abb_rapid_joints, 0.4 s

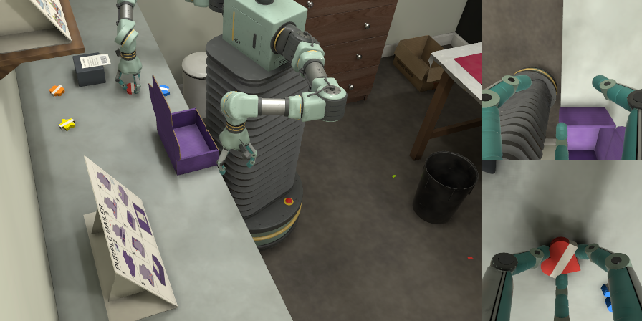R joints 93 60 -112 115 -122 85 64, 424 -315 876, 0 0 -100, -84 54 0, 37, tips 0 -25 147, 23 14 147, -23 13 147. L joints 108 61 -105 104 -116 108 19, 466 363 1019, 0 0 -100, 98 21 0, 90, tips 0 53 146, 46 -27 147, -46 -26 147. Torso joints 380. Base. Camera 1294 1244 2269, -49 -50 -72, -75 65 6
T_ROB_R: MoveAbsJ [92.9,59.6,-111.7,114.9,-121.6,85.3,64.2], vmax, fine, tool0;
T_ROB_R: g_MoveTo 36.8;
T_ROB_R: Set_thumb [0.0,-25.1,146.9];
T_ROB_R: Set_index [23.4,13.5,147.3];
T_ROB_R: Set_middle [-23.4,13.5,147.0];
T_ROB_L: MoveAbsJ [108.0,61.4,-105.0,103.7,-115.9,107.7,18.7], vmax, fine, tool0;
T_ROB_L: g_MoveTo 90.0;
T_ROB_L: Set_thumb [0.0,53.2,146.4];
T_ROB_L: Set_index [46.0,-26.6,146.8];
T_ROB_L: Set_middle [-45.7,-26.3,146.8];
Set_torso [379.8];
Set_base [0.0,0.0,0.0];

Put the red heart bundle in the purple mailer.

T_ROB_R: MoveAbsJ [97.2,60.5,-110.8,116.4,-119.7,89.6,62.1], vmax, fine, tool0;
T_ROB_R: g_MoveTo 17.5;
T_ROB_R: Set_thumb [0.0,-12.9,141.4];
T_ROB_R: Set_index [7.4,3.7,139.2];
T_ROB_R: Set_middle [-8.1,4.4,139.9];
T_ROB_L: g_MoveTo 90.6;
T_ROB_L: Set_thumb [0.0,53.0,146.4];
T_ROB_L: Set_index [46.2,-26.7,146.0];
T_ROB_L: Set_middle [-46.1,-26.8,147.3];
Set_base [-0.1,0.2,0.0];
